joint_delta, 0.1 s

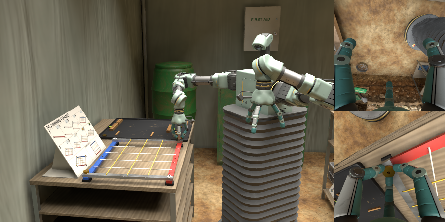R joints 85 61 -101 123 -129 94 -144, 393 -288 59, 0 0 -100, 100 0 0, 20, tips 0 -19 146, 16 8 146, -15 9 146. L joints 119 72 -90 108 -132 148 -111, 382 417 327, 0 0 -100, 0 -100 0, 142, tips 0 82 147, 71 -41 147, -71 -41 147. Torso joints 357. Base. Camera 1287 1457 743, -41 -88 -26, -90 43 -2

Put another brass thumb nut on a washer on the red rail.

R449505562500473538862485t500521489i477485485m522483484 B500500500
